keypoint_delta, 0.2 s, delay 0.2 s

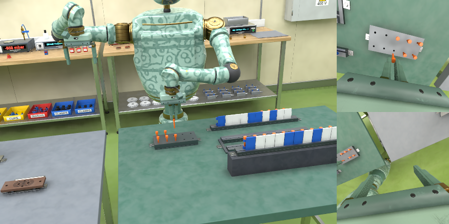R -406 351 1391, 0 100 0, -100 0 6, 110. L -10 622 1335, 0 100 -1, -99 0 -14, 10. Camera 1590, -2 41 91, 100 6 0

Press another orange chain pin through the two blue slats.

R500500500500500500500500500 L587481526510501503491501500
